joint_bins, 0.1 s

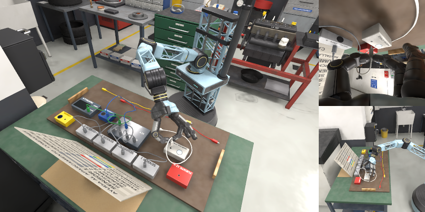R joints 9 70 94 76 -62 53 -101, 767 574 90, 13 70 -70, -98 21 2, 5, tips 0 -17 158, 30 93 177, 0 11 160, -30 93 177. Torso joints 241. Base. Camera 1082 889 704, -44 -58 -68, -83 56 5

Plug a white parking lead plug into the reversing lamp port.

129 128 128 129 128 127 129 0 128 128 128 128 129 128 128 128 128 128 129 127 128 128 128 128
